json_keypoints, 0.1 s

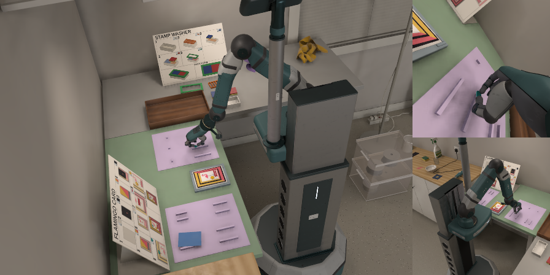R 225 465 27, 22 0 -98, 7 100 2, 2, tips 18 33 107, 18 58 108, 7 43 69. Base. Camera -1207 618 1360, 74 -11 -67, -22 -97 -9
{"arm": {"points": [199.4, 464.5, 143.7, 224.6, 453.6, 26.4, 226.3, 475.7, 26.8], "thumb": [17.7, 33.2, 106.6], "index": [18.3, 57.6, 108.0], "middle": [6.7, 43.2, 69.0]}, "base": [0.0, 0.0, 0.000]}

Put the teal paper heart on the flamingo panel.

{"arm": {"points": [188.6, 464.6, 144.8, 212.5, 454.9, 27.2, 213.9, 474.8, 27.5], "thumb": [17.7, 35.5, 105.1], "index": [18.4, 55.1, 106.3], "middle": [6.7, 43.2, 68.8]}, "base": [0.2, 0.0, 0.000]}
